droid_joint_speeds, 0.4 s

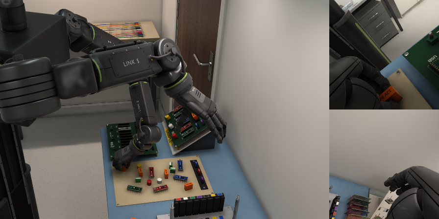R joints 122 34 -112 104 79 -67 73, 560 -101 502, 0 0 -100, 100 0 0, 81, tips 13 -10 103, 18 89 104, 3 90 105, -11 90 102, -24 88 86. L joints 39 49 -97 87 -92 67 60, 237 261 15, -5 11 -99, 92 39 0, 13, tips 16 -25 106, 20 -52 106, 6 -51 106, -9 -36 49, -18 -35 44. Torso joints 921. Base. Camera 640 -829 1020, -19 82 -54, 97 24 3

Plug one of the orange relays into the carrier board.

[0.00, 0.00, 0.00, 0.00, 0.00, 0.00, 0.00, 0.00, 0.000, 0.000, 0.000, 0.000, 0.000, 0.000, 0.000, 0.000, 0.000, 0.000, 0.000, 0.000, 0.000, 0.000, 0.000, 0.00, 0.00, 0.00, 0.00, 0.00, 0.00, 0.00, 0.72, -0.006, 0.005, -0.003, 0.000, -0.009, 0.000, -0.002, -0.012, -0.003, 0.000, 0.003, 0.011, 0.001, 0.002, 0.011, 0.000, 0.000, 0.000, 0.000]
